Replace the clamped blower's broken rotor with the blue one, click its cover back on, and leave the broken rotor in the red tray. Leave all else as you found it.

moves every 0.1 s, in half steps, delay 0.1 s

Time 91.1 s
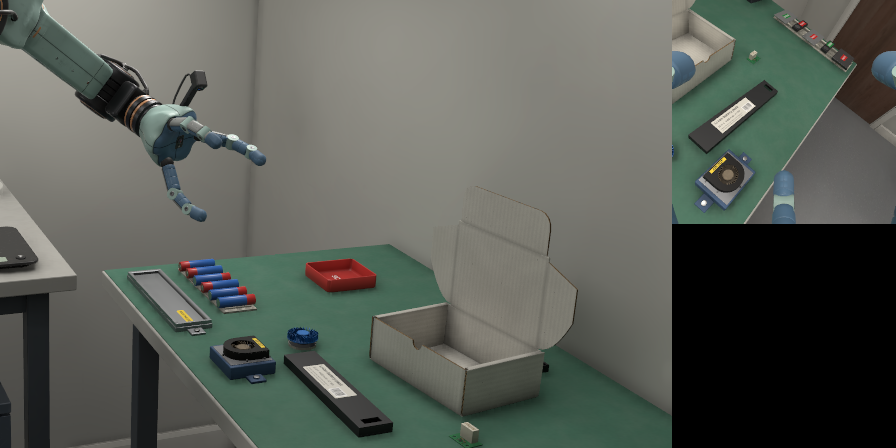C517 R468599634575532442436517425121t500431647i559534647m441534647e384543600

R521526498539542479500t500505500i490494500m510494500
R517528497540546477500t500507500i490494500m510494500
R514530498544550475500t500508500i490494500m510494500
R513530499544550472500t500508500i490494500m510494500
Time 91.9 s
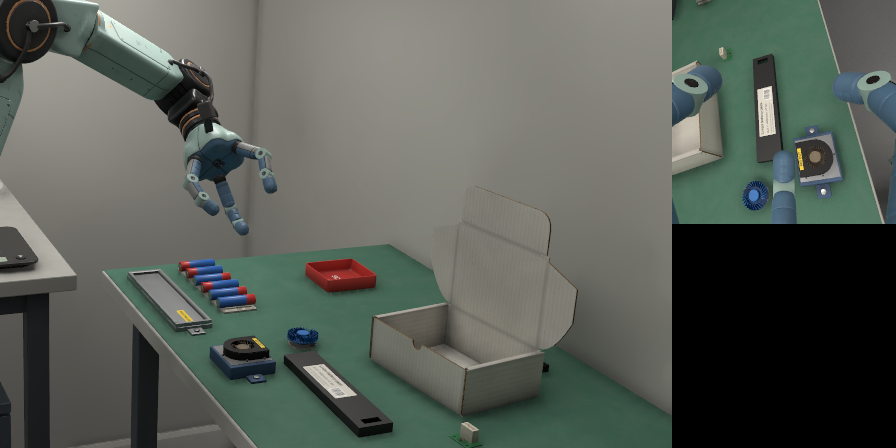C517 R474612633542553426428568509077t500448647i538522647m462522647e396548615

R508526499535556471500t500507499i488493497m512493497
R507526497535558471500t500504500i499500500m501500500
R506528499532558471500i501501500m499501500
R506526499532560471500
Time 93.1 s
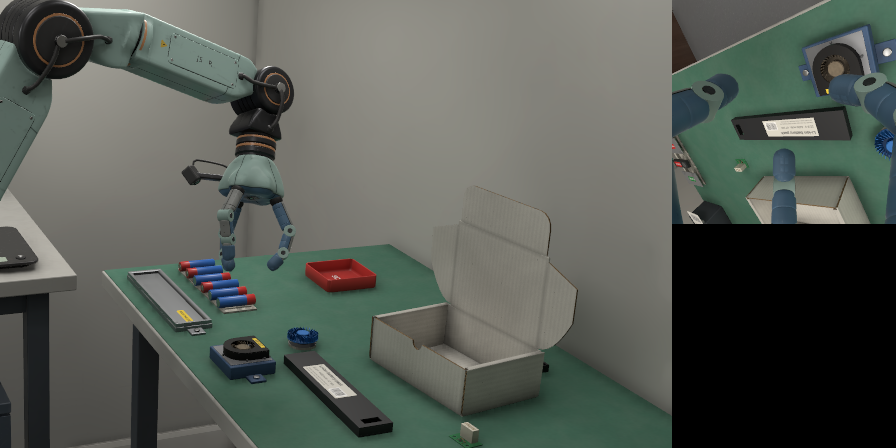C517 R477631632496589454558540571067t500458647i536521646m464521646e409553616

R502528497518566478500
R501530498518566478500
R501530498518568481500
R501532498517568483500
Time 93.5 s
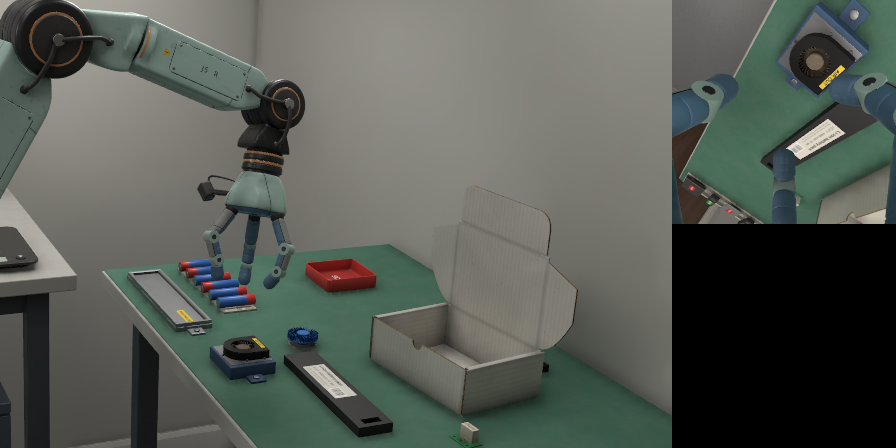C517 R477637632491594468588522542067t500458647i536521646m464521646e409552614

R502534497516568484500
R501534498514566483500
R501532498513562485500
R500532497512556486500
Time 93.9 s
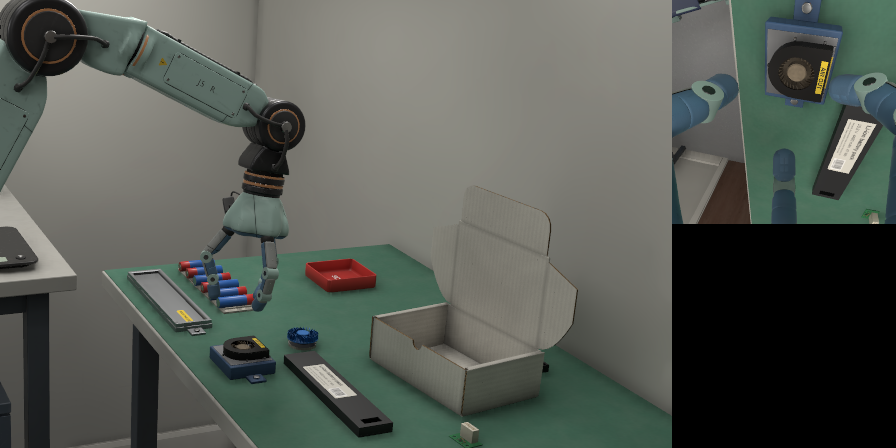C517 R478645632492599486599506489067t500458647i536521646m464521646e407551610

R501532498511548488500
R501530498510544490500
R501530498509540491500
R500528497509534491500
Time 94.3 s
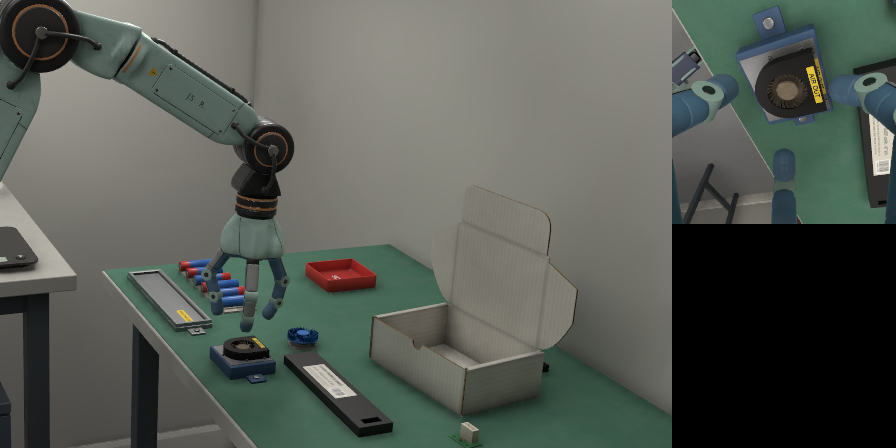C517 R478652632497600497589501454067t500458647i536521646m464521646e406550609

R500516500505518496500
hold
hold
hold
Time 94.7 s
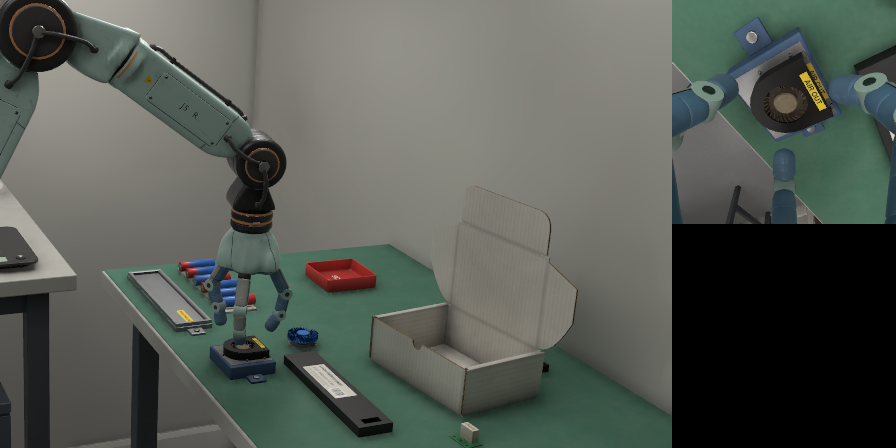C517 R478655632499600500583500444067t500458647i536521646m464521646e406550609

R500512497501498498500
R499526494
R500528493
R499526494
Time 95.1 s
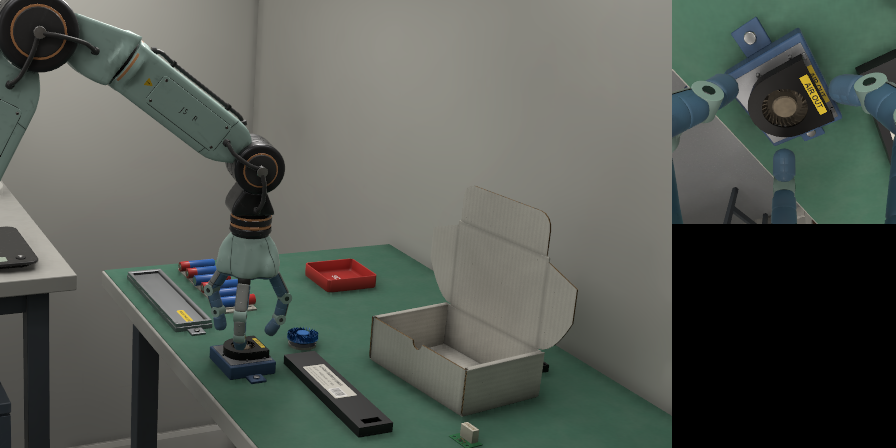C517 R478659631500600500583500445067t500458647i536521646m464521646e407550609

R498520496
R500514497
R501506498
hold
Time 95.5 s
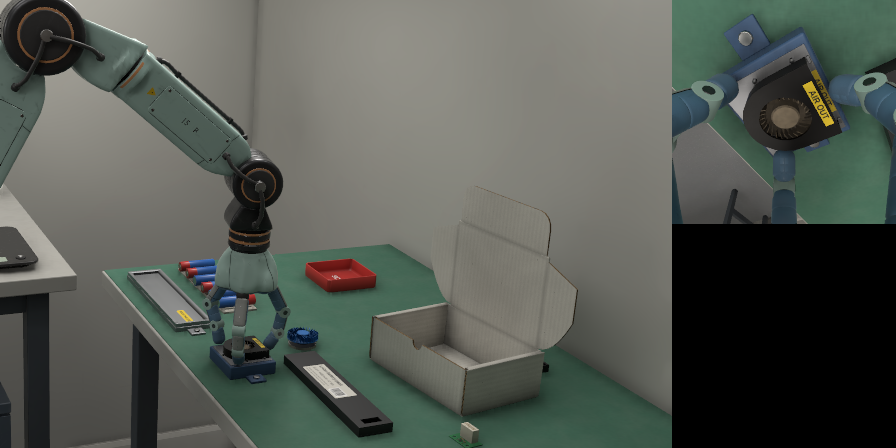C517 R478662630500600500583500445067t500458647i536521646m464520646e409551609

Rt500505500i496497500m504498501
hold
R500504500500500500500t500505500
Rt500505500i496498500m505498500
Rt500505500i496498500m505498500
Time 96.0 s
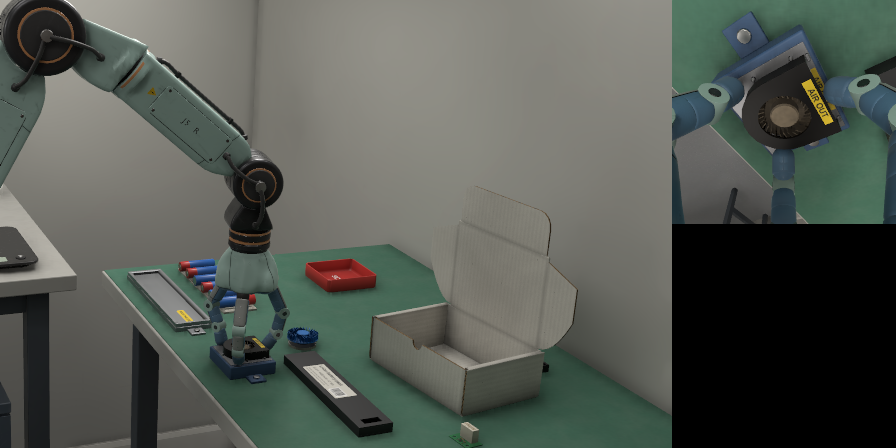C517 R478662630500600500583499445060t500463647i533519647m465520647e409551609

Rt500505500i500501500
Rt500500499m505498500
R500504500i501500500m505497500
hold
Rm500499500
Rt500514497i483490495m516491495
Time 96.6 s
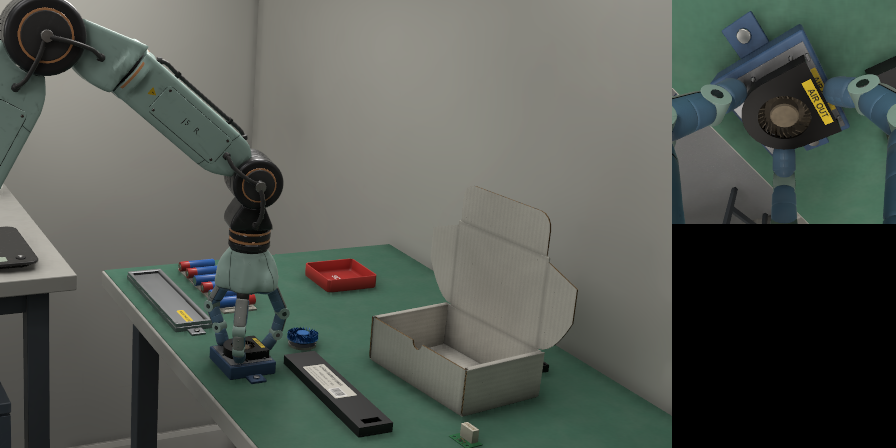C517 R478662630500600499583499445057t500464646i533519647m469518647e409551609

Rt500527491i468482485m531482485
Rt500535484i459476474m540477474
R500500500502500497500i461477475m539477475
R500498500505500493500t500532484
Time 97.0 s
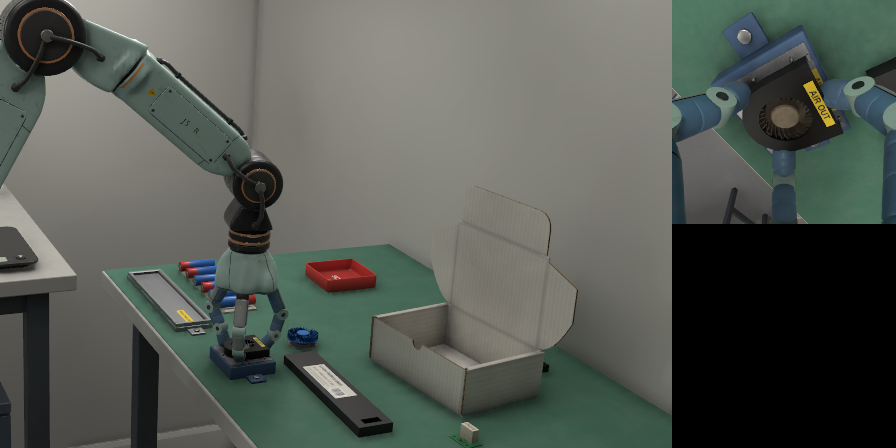C517 R478662630501600500583499445050t500468646i530517646m472516645e408551609

R500494500504500491500m538478476
R500494500504500491500t500531485i460477474m538478477
R502494501i463478476
Ri466481479
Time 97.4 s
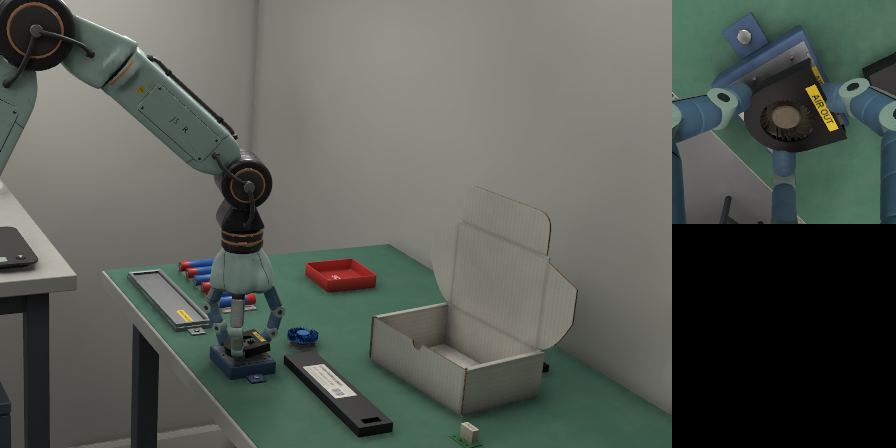C517 R478662630506600503583496445046t500469645i526515645m472516645e406550608

R502498501501500498500
hold
hold
R503502502497500508500
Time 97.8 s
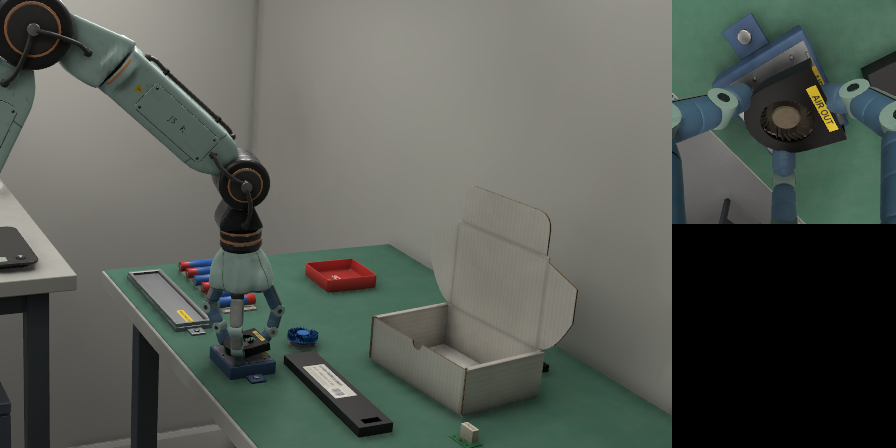C517 R478662630507600503583496445046t500469645i526515645m472516645e405549608

R504504501494500513500t500524490i474484486m530482484
R504504501t500508498i490494497m511493497
R502502501498500503500t500499500i500501500m499500500
Rt500497500i502502500m498502500
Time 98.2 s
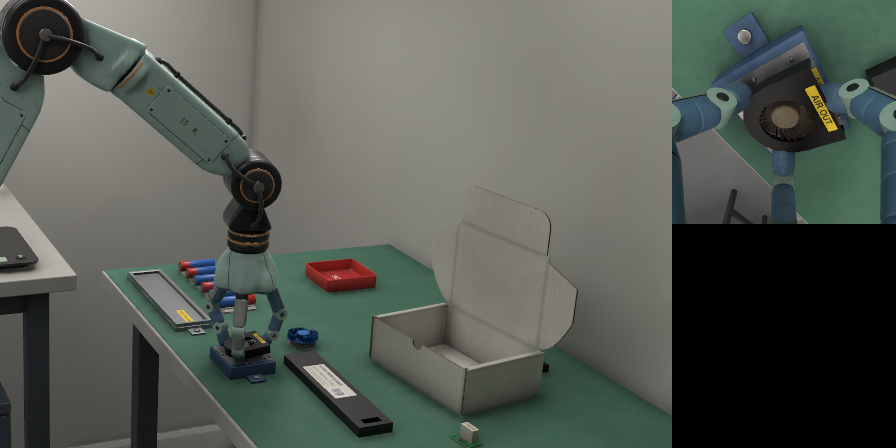C517 R478662630501600500583500445049t500467646i527515645m471516646e408551609

Rt500496500i504502500m497503500
Rt500493500i508504500m494504500
Rt500492501i509505502m494504501
R500500500t500495501i506503501m496502501
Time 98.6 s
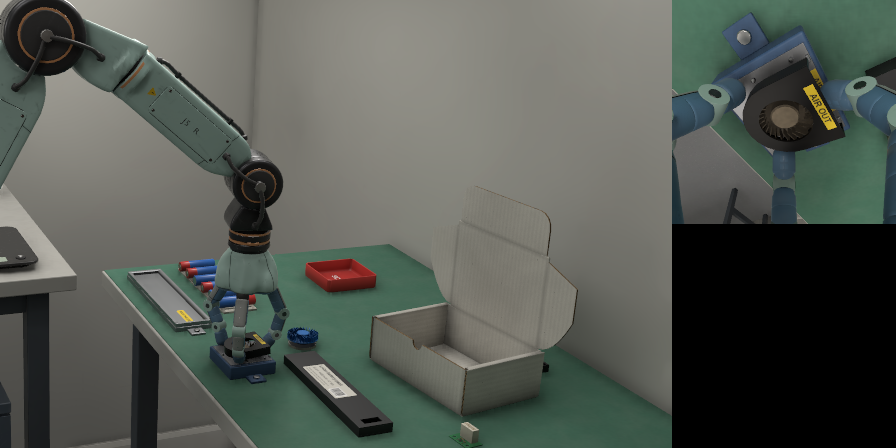C517 R478662630500600500583500445060t500462646i532518645m467519646e409551609

Rm498501501
hold
hold
R502498501503500495500t500495500i505503500m493504500
R506494502506498487500m492505500
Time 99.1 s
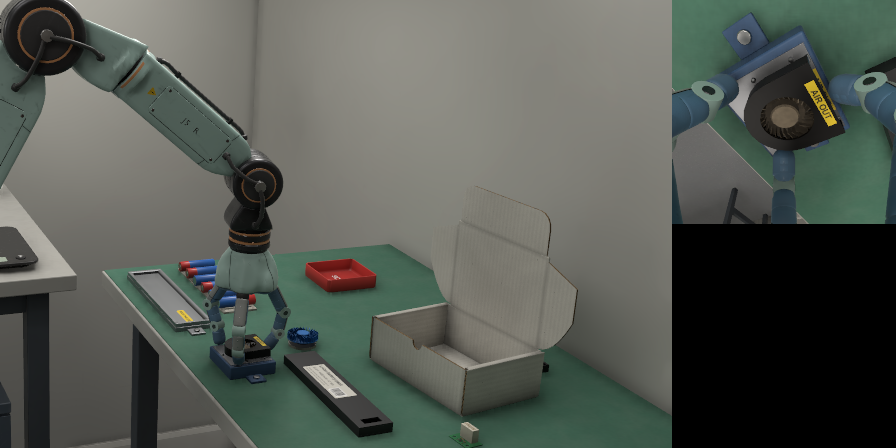C517 R478662630502600501583499445068t500457647i537521646m463521647e408551609

R509492504511498481500
R511492505512500476500m499501500
R510496507512500476500
R510498507513498475500m502499500
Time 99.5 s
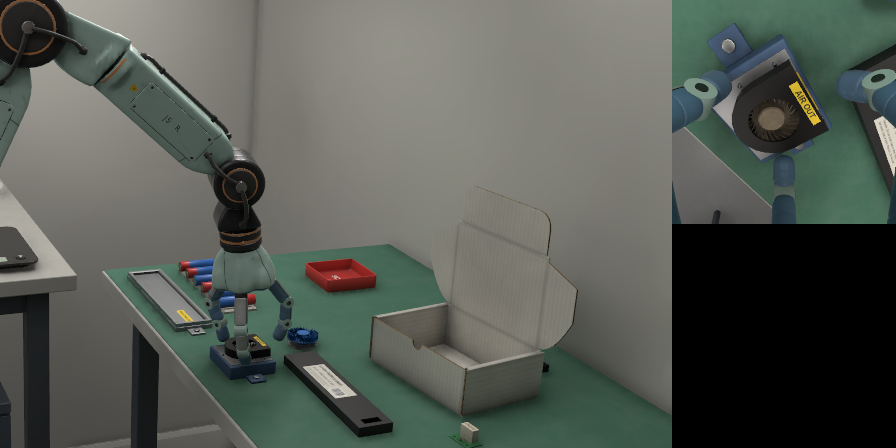C517 R481661632517598509583490445079t500453647i541523646m458524647e402548607

R511498505514498476500
R511498505513500478500
R507500505508500486500
hold
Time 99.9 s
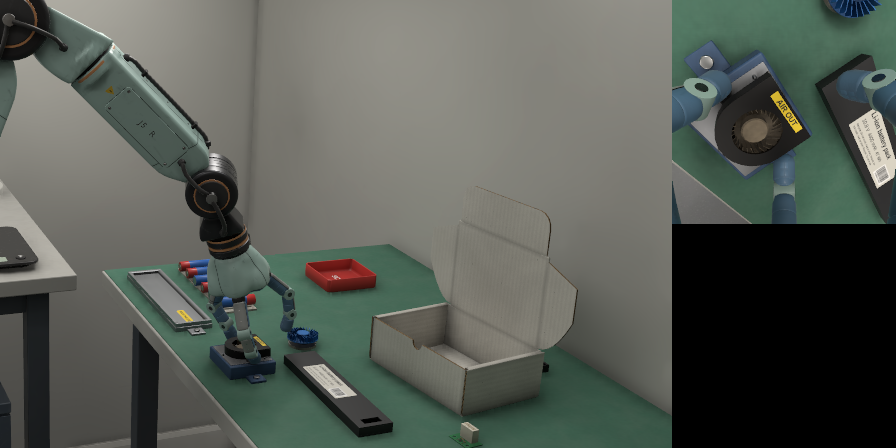C517 R483660633532593517581482445078t500453647i541523646m459524646e398546605

hold
Rt500506500i495497500m505497500
R500500500t500512500i490494500m510494500
Rt500512500i490494500m510494500
Rt500500499i499500500m501499500
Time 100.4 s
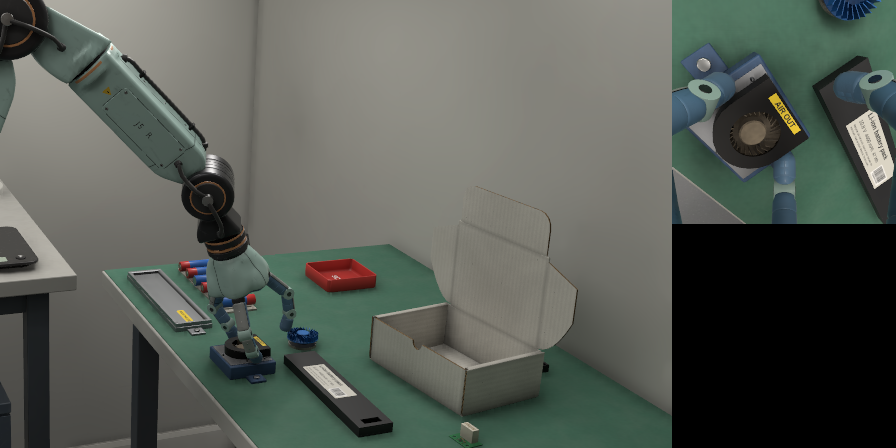C517 R483660633532593517581482445067t500460647i535520646m462523647e398546605

Rt500501499i499500500m505496499
hold
hold
hold
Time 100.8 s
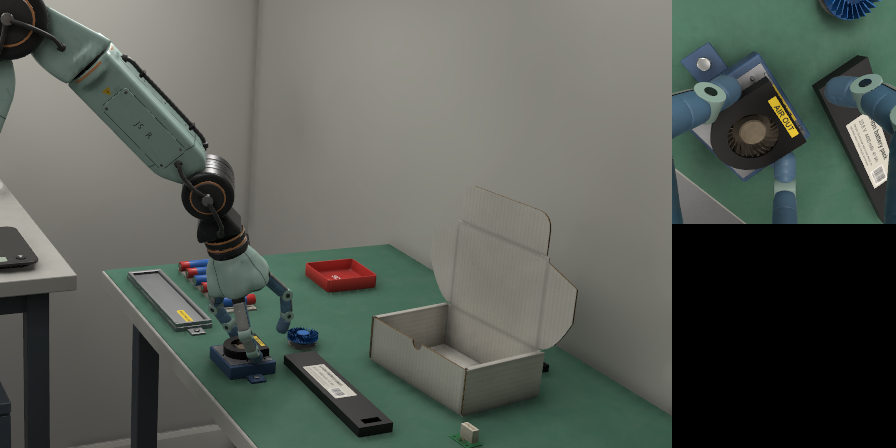C517 R483660633532593517581482445065t500460646i533519646m462523647e398546605

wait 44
R498496499
R497488498
R497480498t500505499i496498499m507495499
R498470499t500506499m505496499
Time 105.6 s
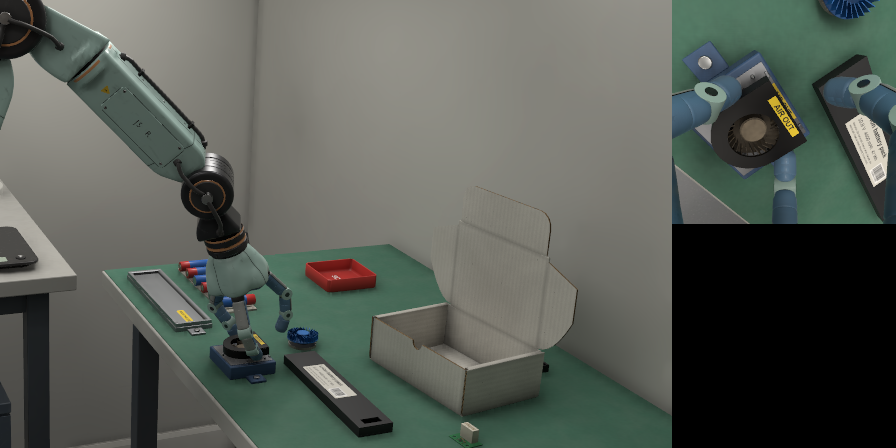C517 R483659633532593517581482445063t500460646i533519646m465522646e397546605

R500468500
R500480500m504495499
R500492500m504494499
hold
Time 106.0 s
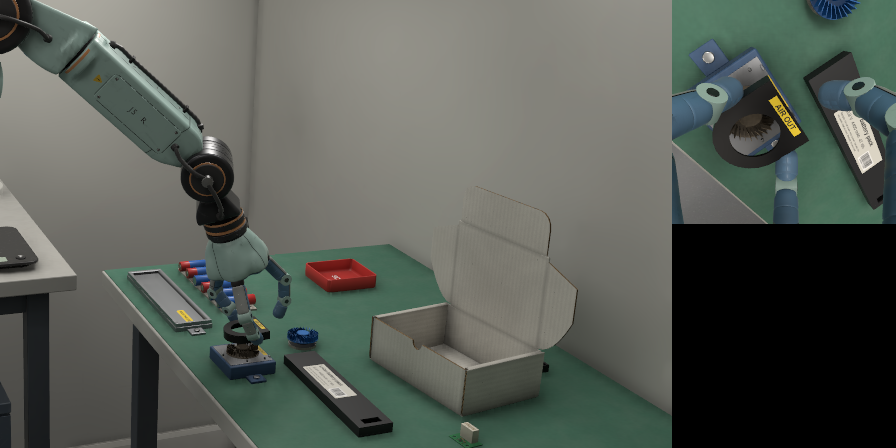C517 R482653632532593517581482445059t500461646i529517645m466522646e393545604

hold
R501500516
R503500534499496502500
R503500548496494502500
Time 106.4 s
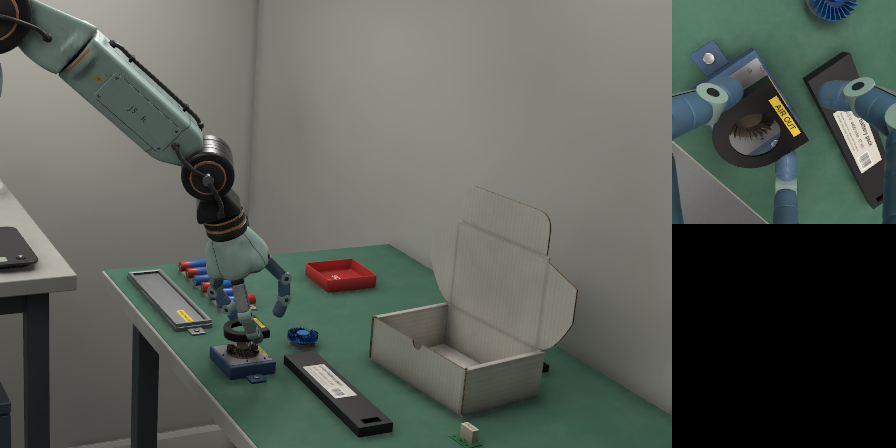C517 R483653634532593517581482445059t500461646i529517645m466522646e393545604

R502498560498492503500
R503498573498488503500
R506498582497484505500m503493499
R504498588497484505500
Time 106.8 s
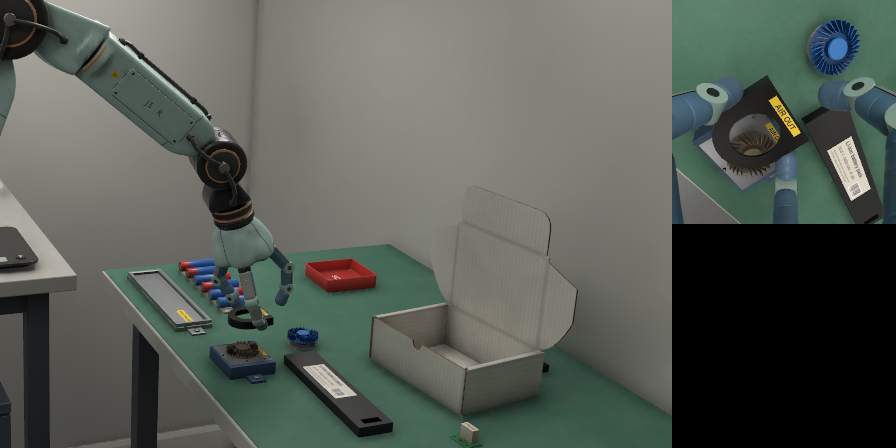C517 R483653649528594517586483452059t500461646i529517645m466522646e399548609

R503500590497484505500
R503510580497484505500
R505522567497486505500
R504534547498490503500
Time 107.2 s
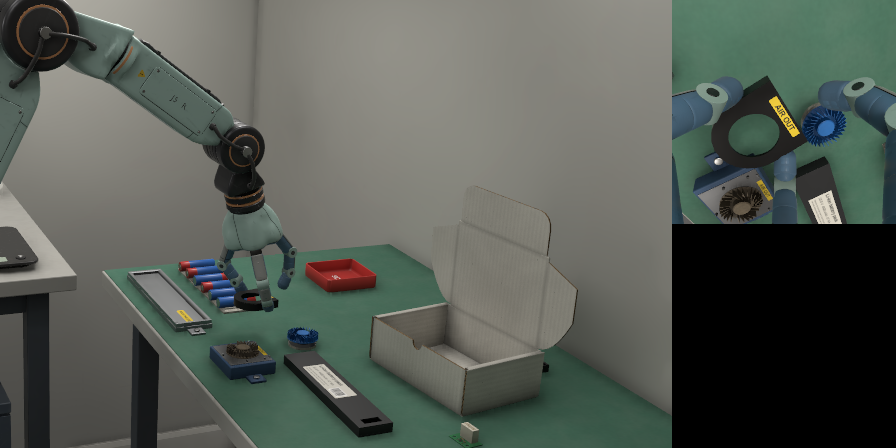C517 R484654667523596516592485463060t500461646i529517645m465521646e407552616

R502544526499492502500
R500542510502494501500
R500538503
R501528498
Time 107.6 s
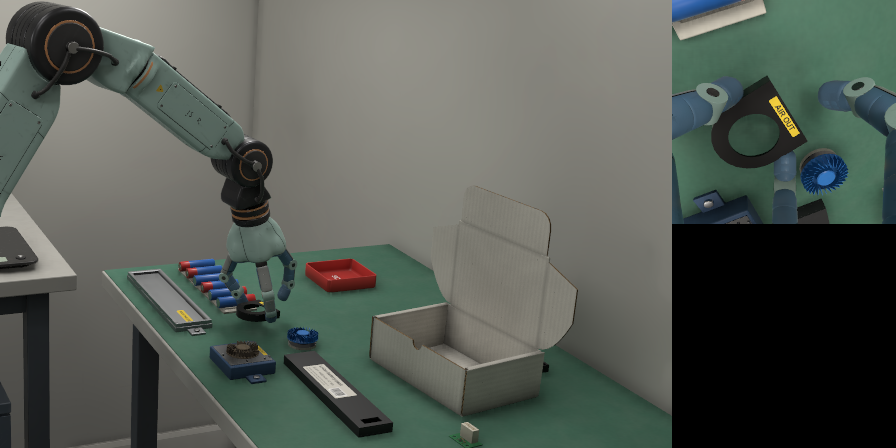C517 R484663672520597517594486468060t500461646i529517645m465521646e412556620

R500518500500500500500t500503499m503495499
R498508499t500501500m501498500
Rt500499500i501501500m499500500
Rt500498500i502501500m498501500
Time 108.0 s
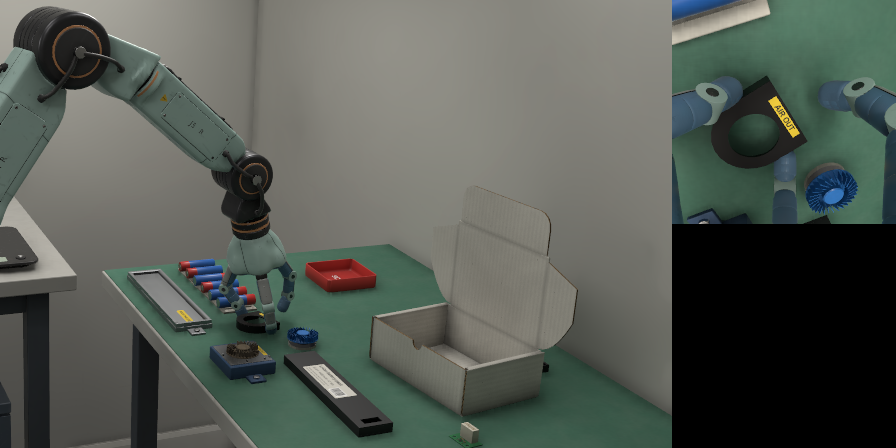C517 R484666672520597516594486468060t500461646i529517645m465522646e412557621

hold
hold
Rt500494500i507504500m494503500
R500500500t500492501i509505501m492503501
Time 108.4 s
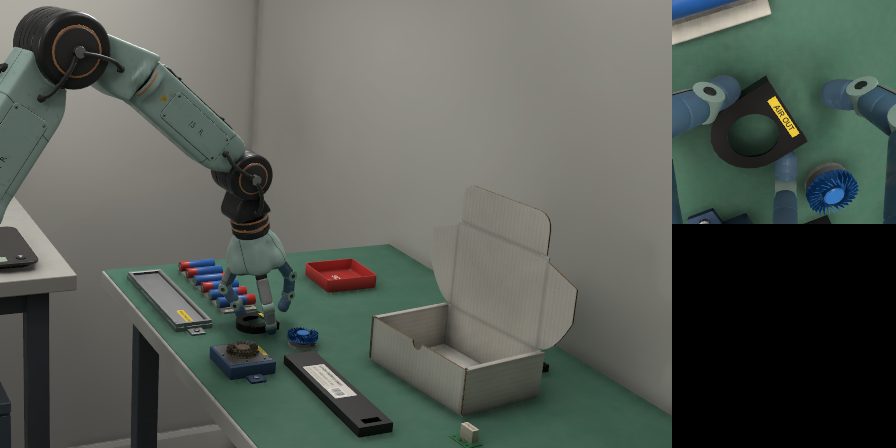C517 R484666672520597517594486468063t500459646i531518645m464522646e412557621

R500498500t500491501m491503501
Rt500493501i505503501m491503501
Rt500495500
Rm494502500
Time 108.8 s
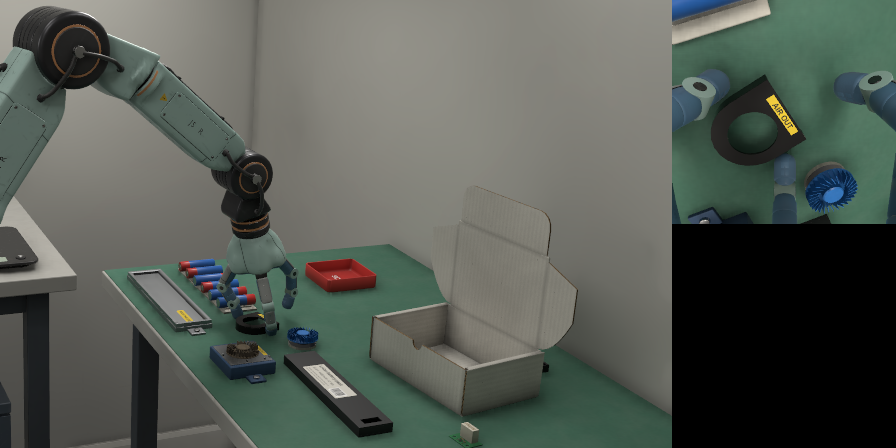C517 R484666672520597517594486468079t500451647i539523647m458525647e412557621

Rt500501500i498499500m501498500
R500498500t500507499i494496499m507496499
R500484500m507495499
R500466497t500506499i494496499m506496499
R498452486499502502500t500505500i494497500m505497500
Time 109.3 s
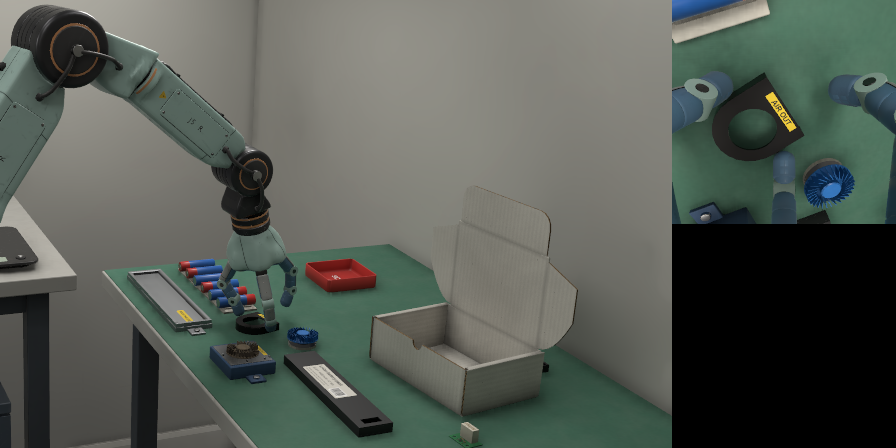C517 R484662672520597517594486468068t500456646i534520646m463521646e411555620

R496450471497506505500t500504501i498499501
R495462445493512510500t500504501m504498501
R491482423491516513500t500504501
R489492412491518516500t500503500i496498500m503498500
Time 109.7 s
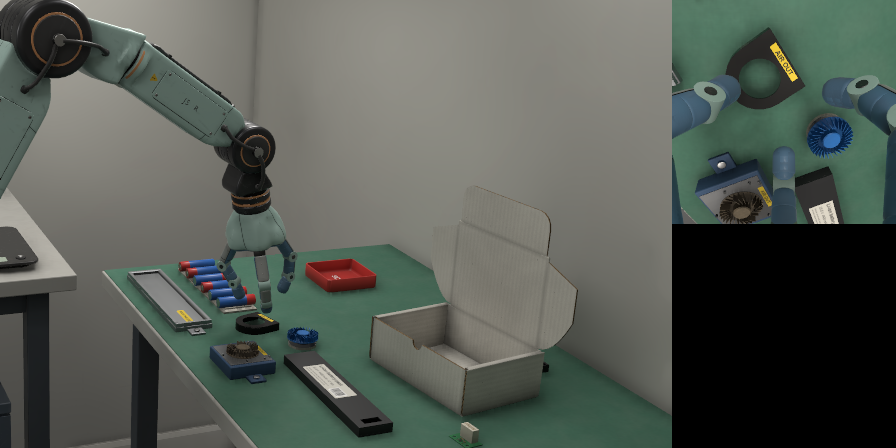C517 R483654660515598511592490461060t500460647i532519647m467519647e407552615

R487496410491518516500t500505499i493496499m506497499
R488498416490518515500t500501500i501500500m500500499
R489500424491516513500i502501500m499501500
R492500441493510510500
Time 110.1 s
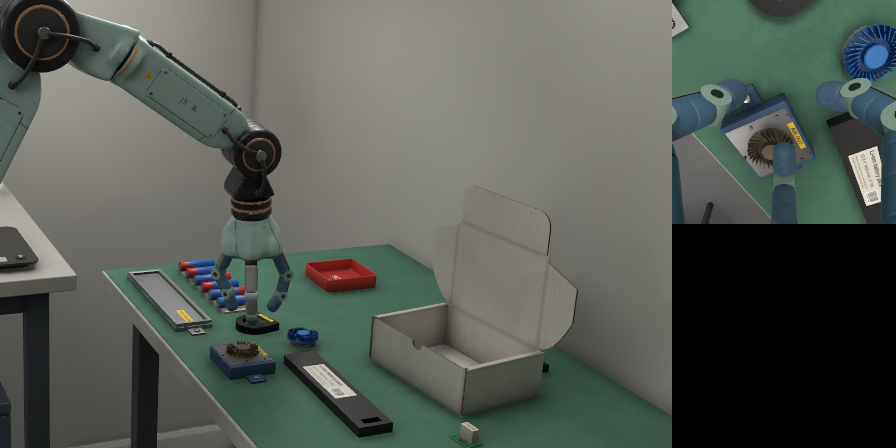C517 R480654644506600505587497451053t500464646i529517646m470517646e406550611

R496500471i502501500
hold
R500500503497500500500
hold
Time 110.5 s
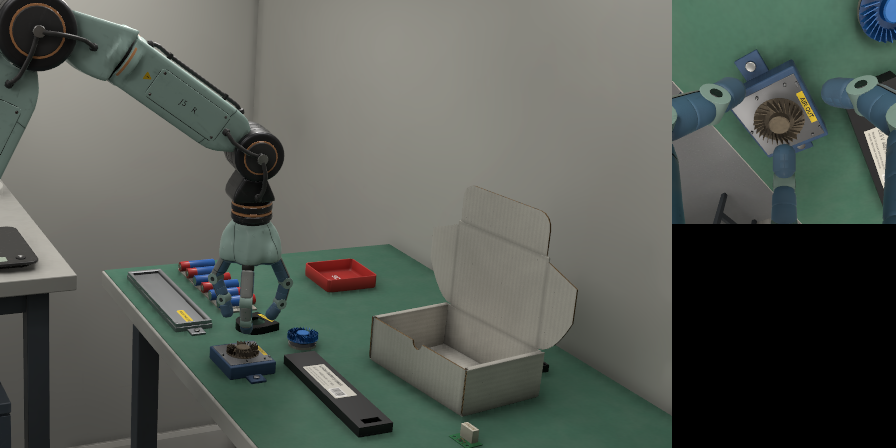C517 R479654638503600502586498448057t500463647i532518646m469518646e406550610

R500500500
R499500492
R495498465498506503500
R492498445497508508500
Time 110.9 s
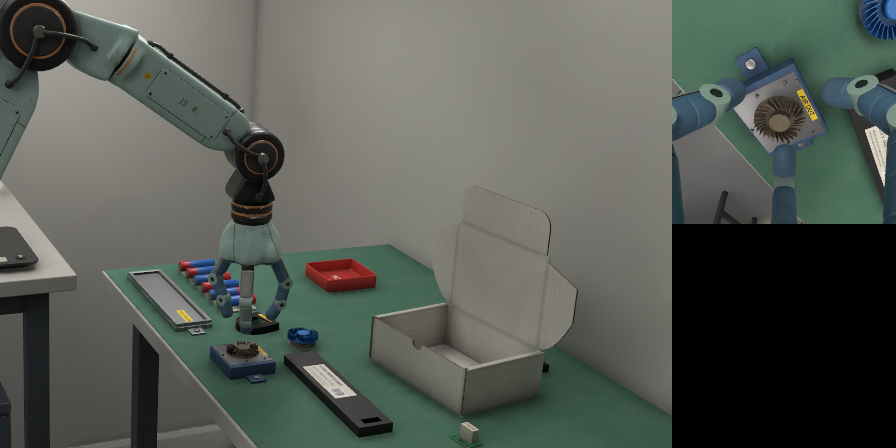C517 R479654635502600501585499447057t500463647i532518646m469518646e405550609

R495498462498506506500
R498500486
R500500500
hold
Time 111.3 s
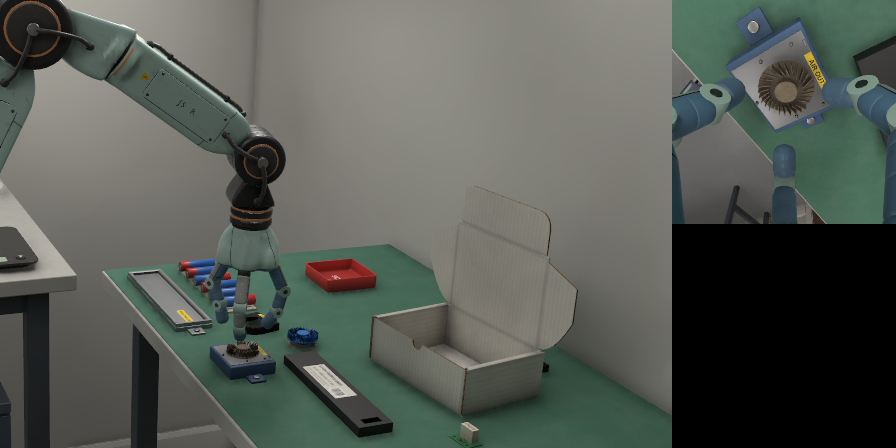C517 R478654630500600500583501445058t500463647i532518646m469518646e405549608

hold
R500502500t500502500i499500500
R500516500498500499500t500503499i497498499m502498499
R500530500t500506498i493496498m507496498
R500534500t500502500i498499500m502499500
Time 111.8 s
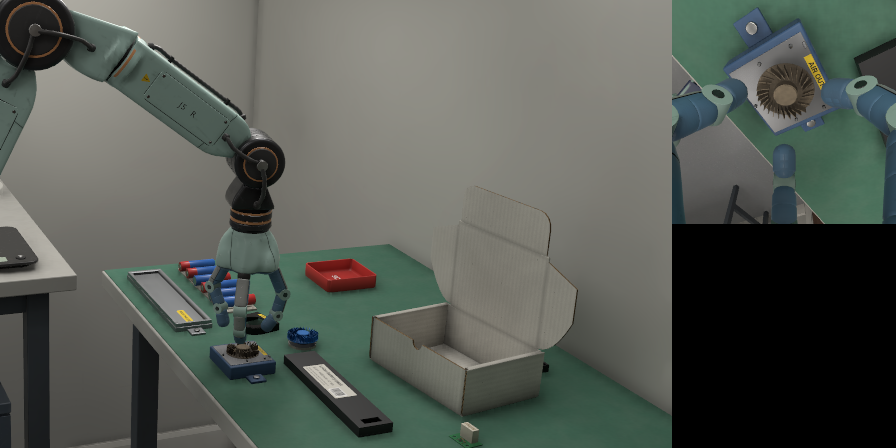C517 R478657630500600500583500445052t500466646i529517646m470517646e406550608

R500530497t500504499i496497499m505497499
R500524497t500498501i502501501m498501501
R500516500i502501501m498501501
R500510500
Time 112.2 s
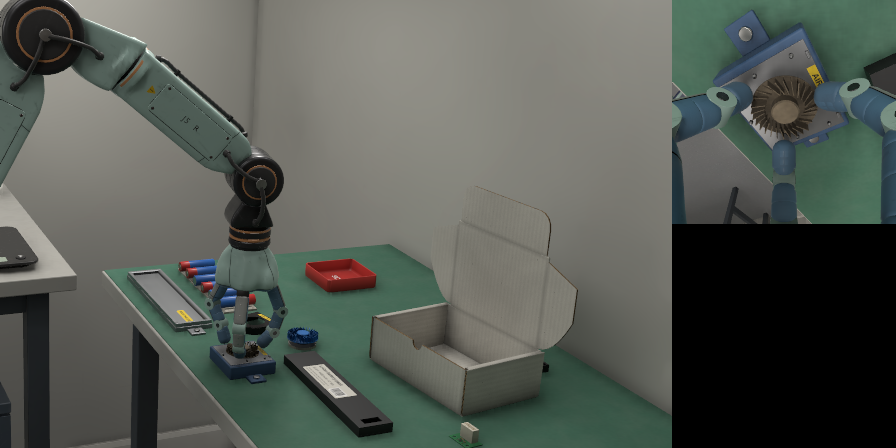C517 R478662630500600500583500445050t500466646i529516646m472516646e408551609

R500504500
hold
Rt500505500i497499501m504498500
hold
Rt500505500i496498500
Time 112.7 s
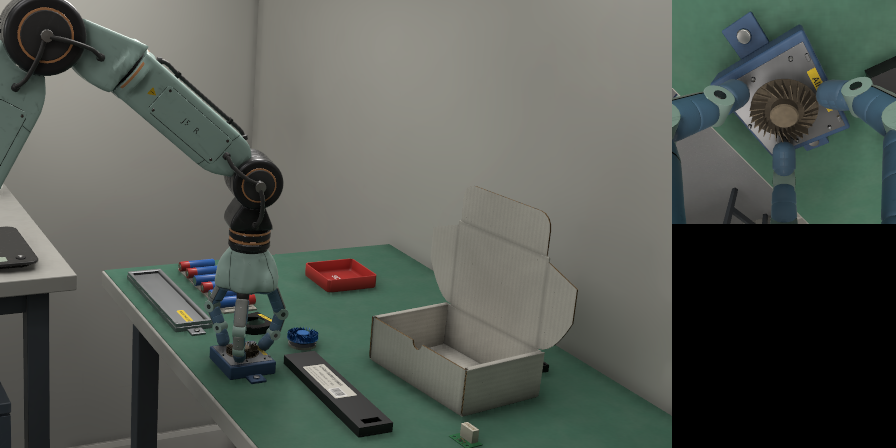C517 R478662630500600500583500445049t500468647i528516646m472516646e408551609

Rt500502500i495498500m501499500
Rt500501500i499500500
Rt500504499i495497499m505497499
R498504499t500506498i493496498m508496498
R498510499
R498514499t500506498i492496498
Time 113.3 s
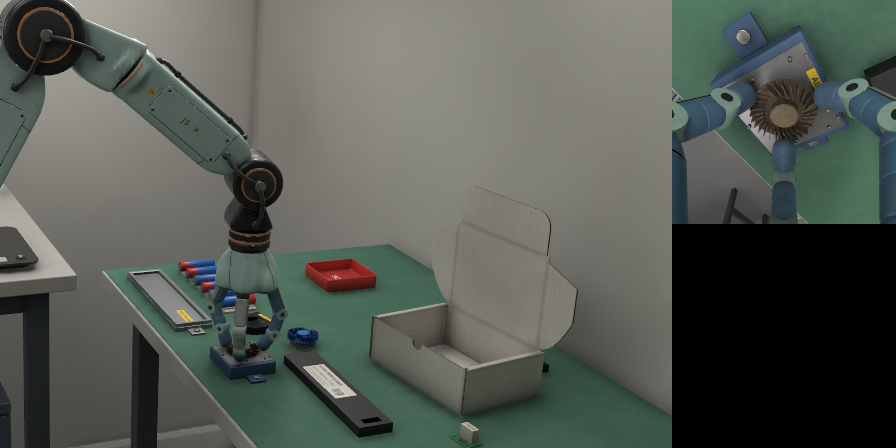C517 R478662630501600500583499445044t500470647i527515646m474515646e408551609

R498510499i493496498m507496498
R500502500
R500496500
R498490499
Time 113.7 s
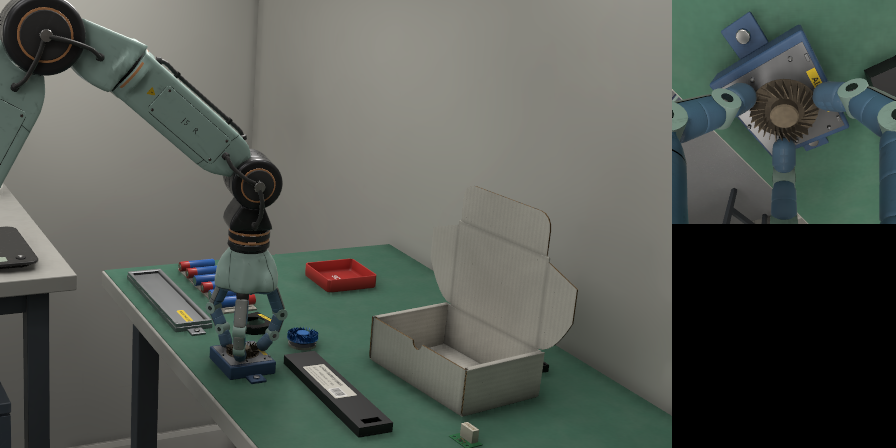C517 R478662630501600500583499445044t500470646i527515646m474515646e408551609

R498480499
R500472500
R500468500
R502470501
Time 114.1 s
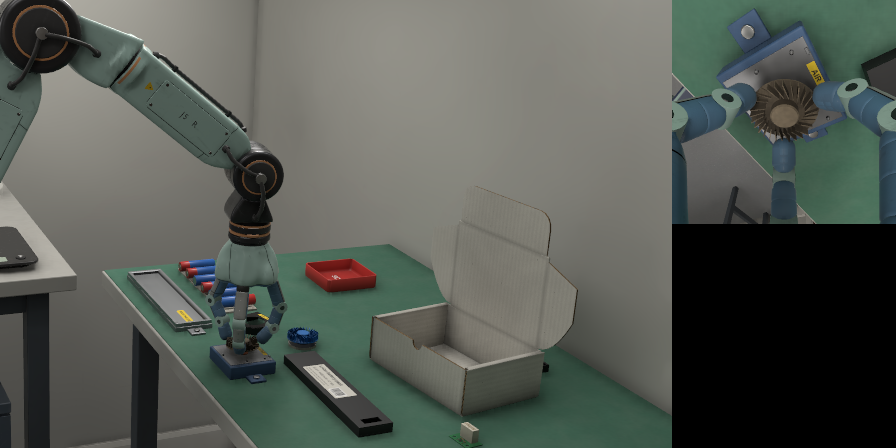C517 R478658630500600500583500445044t500470646i527515646m474515646e406550608

R500482500
hold
R500500500
hold
R500498503
R505490513
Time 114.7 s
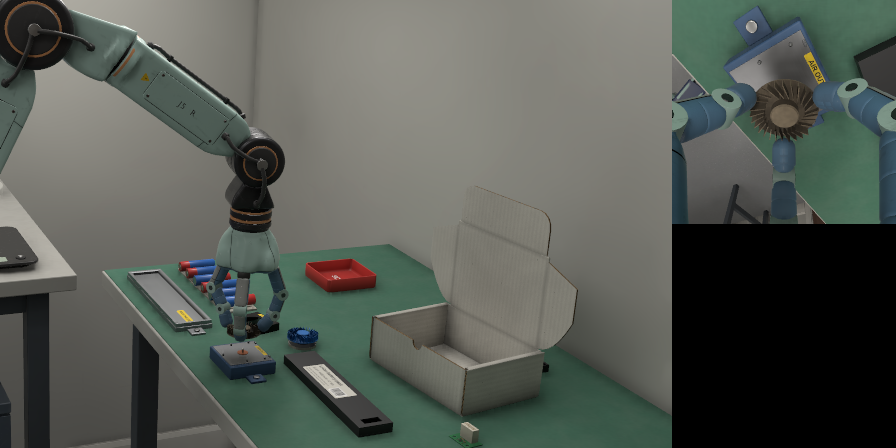C517 R478654630500600500583500445044t500470646i527515646m474515646e405549608

R511484527
R518486544502498497500
R523494562503496495500
R528498576505494493500
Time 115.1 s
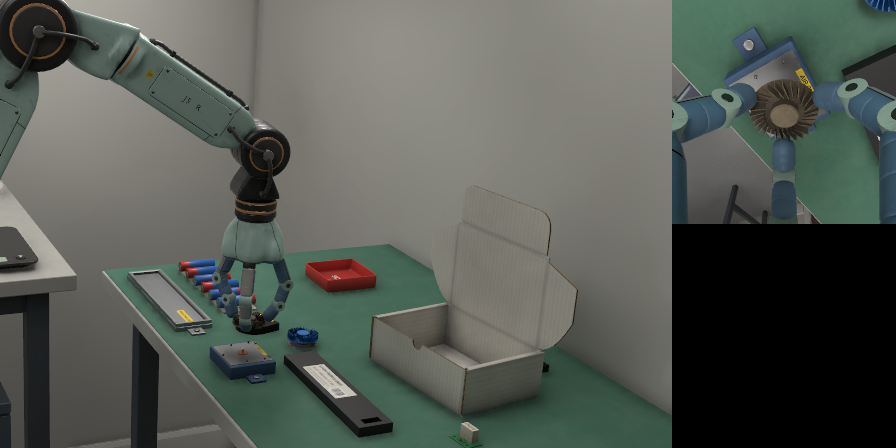C517 R481652637501600500584499445044t500470646i527515646m474515646e407551610

R533500586506492492500
R535500593508490489500
R536502598509488487500
R536500598509488487500
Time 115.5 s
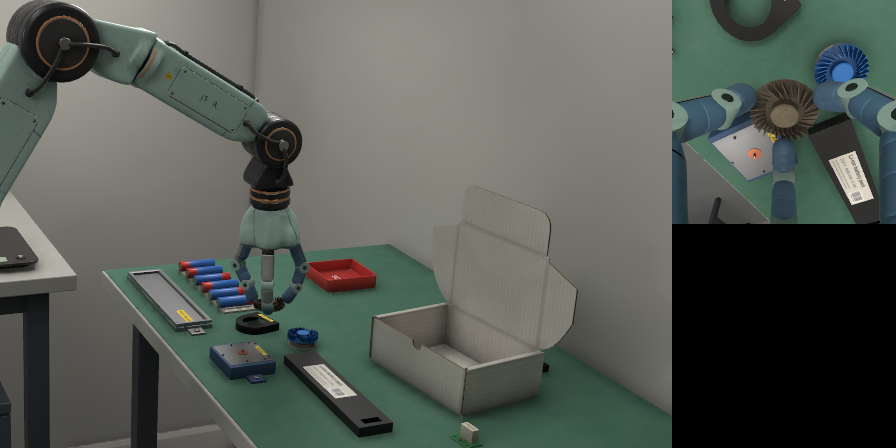C517 R488651657508600505587495451044t500470646i527515646m474515646e413556617

R535500597510486485500
R536500598511486484500
R536500598513486485500
R537500597513486485500
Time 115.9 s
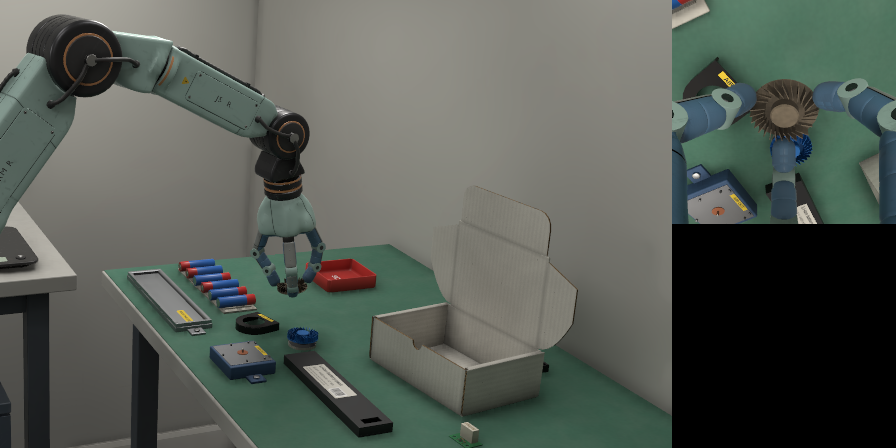C517 R496651678517598513591489459044t500470646i527515646m474515646e418562625

R537502597511486484500
R537502597511486484500
R537500597511486484500
R537500597510488485500
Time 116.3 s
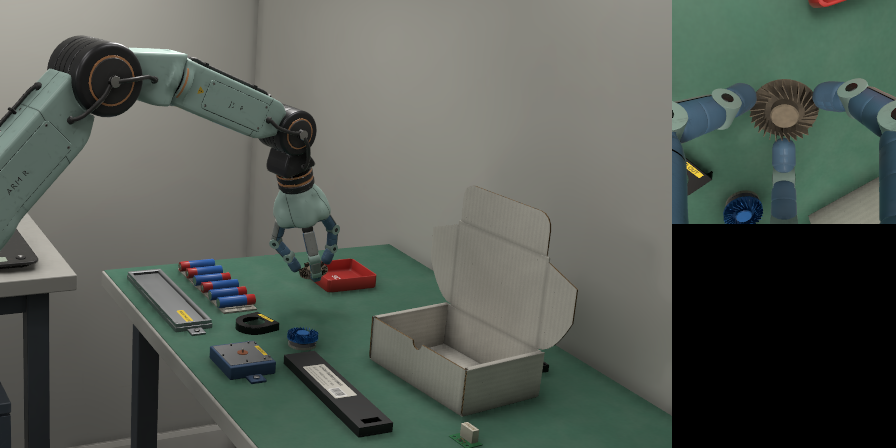C517 R504651700526594522593482468044t500470646i527515646m474515646e424571634

R535500593509488487500
R534504587508490489500
R531506578509492491500
R526510567507494493500
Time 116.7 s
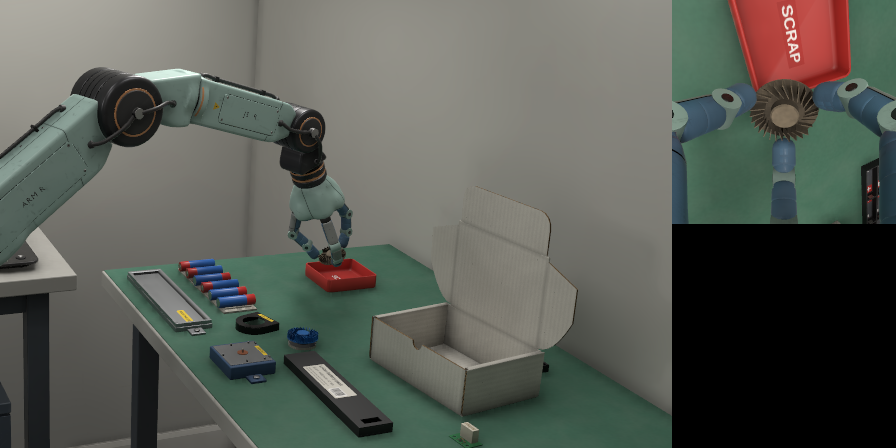C517 R512652719532590529593476474044t500470646i527515646m474515646e429585643

R525512559506494492500
R518514547
R514512539503496495500
R510508521
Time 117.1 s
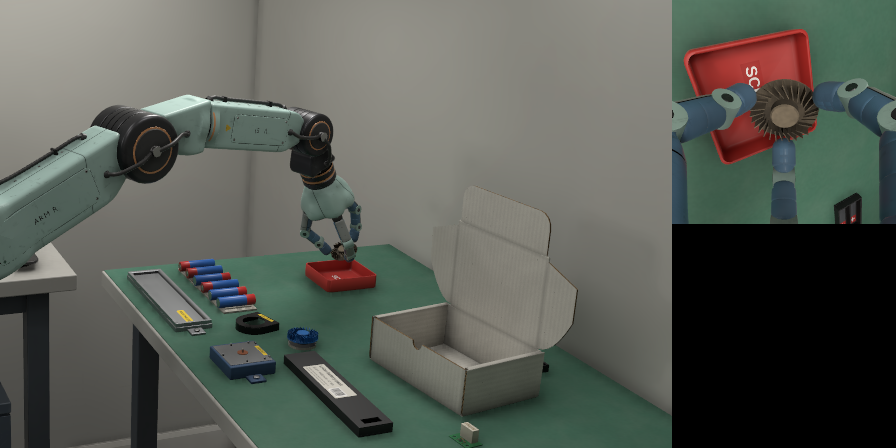C517 R516654731534588533593473476044t500470646i527515646m474515646e433599650

R504502505
hold
hold
R498514499i492497498m508496498
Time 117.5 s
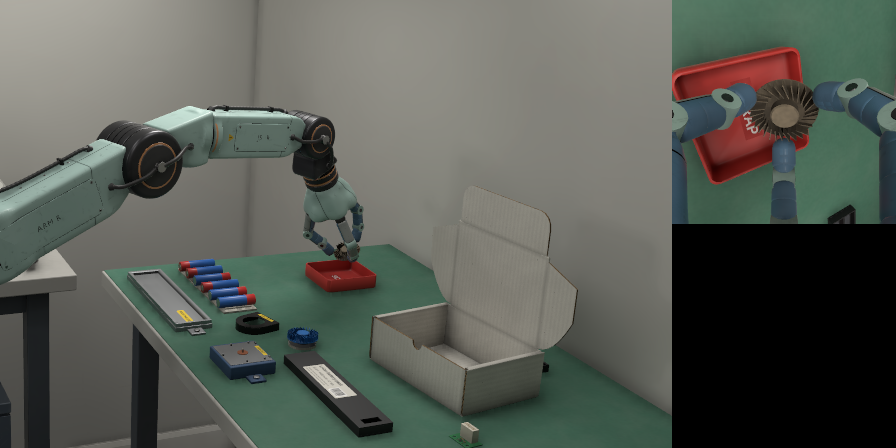C517 R517655733535587534593472477044t500470646i527515646m474515646e434600650

R497528498
R498534499500502500500
R500530500
R500524500
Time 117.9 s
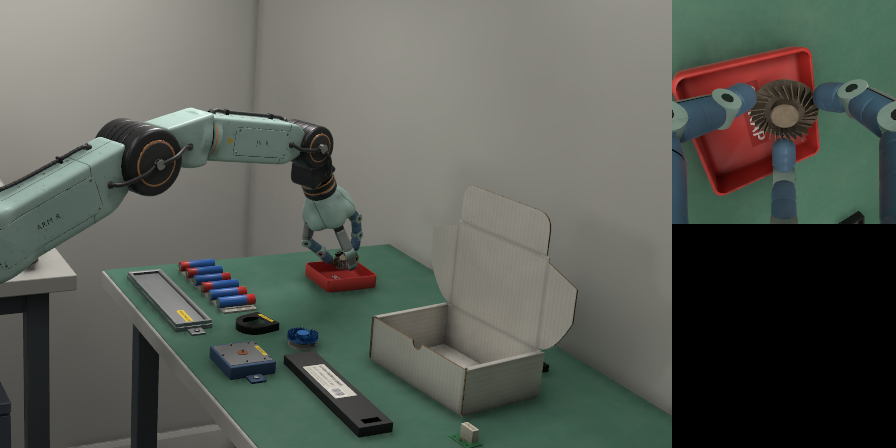C517 R517660733535587534593472476044t500470646i526516646m474515647e433600650

R498516499t500504499i494497498m506497498
R498508499499500502500t500501500i498499500m502499500
Rt500499500i501501500m499501500
Rt500497500i503502500m497502500
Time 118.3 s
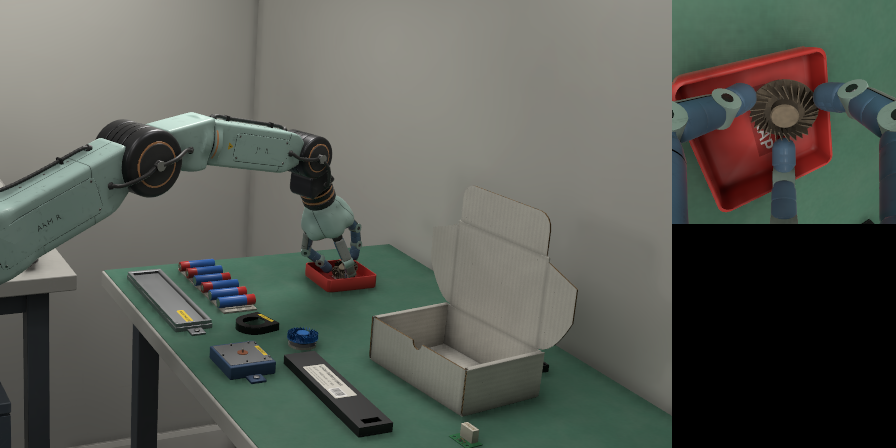C517 R517663732534588534593472476045t500470647i527516647m473515647e434601650

Rt500496500i504502500m496502500
hold
Rt500497500i501501500m498501500
hold
